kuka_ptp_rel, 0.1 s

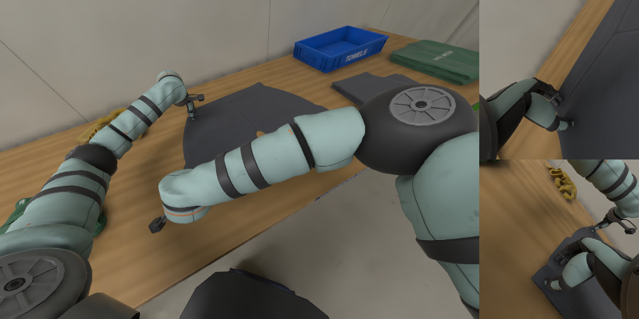R joints 123 3 -92 96 -142 71 -110, 351 242 14, 0 0 -100, 71 70 0, 34, tips 12 15 105, 18 61 106, 3 62 105. L joints 62 60 -30 75 66 -89 76, 684 419 14, 1 0 -100, -87 -50 -1, 35, tips 13 -15 105, 18 -63 106, 4 -61 105. Torso joints 134. Base. Head 18 38. Camera 217 28 430, 55 24 -80, 30 -95 -8

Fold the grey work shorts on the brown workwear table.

R: PTP_REL {A1 -0.05, A2 -0.28, A3 -0.03, A4 -0.41, A5 0.06, A6 -0.09, A7 -0.10}
R: GRIP(24.2)
R: SET_thumb({thumb_x 0.0, thumb_y 1.5, thumb_z 0.1})
R: SET_index({index_x 0.0, index_y -2.5, index_z 0.1})
R: SET_middle({middle_x 0.0, middle_y -1.3, middle_z 0.1})
L: PTP_REL {A1 -0.35, A2 0.19, A3 0.07, A4 0.52, A5 0.04, A6 -0.06, A7 0.28}
L: GRIP(25.2)
L: SET_thumb({thumb_x 0.1, thumb_y -1.1, thumb_z 0.0})
L: SET_index({index_x 0.0, index_y 1.4, index_z 0.1})
L: SET_middle({middle_x 0.0, middle_y 1.4, middle_z 0.0})
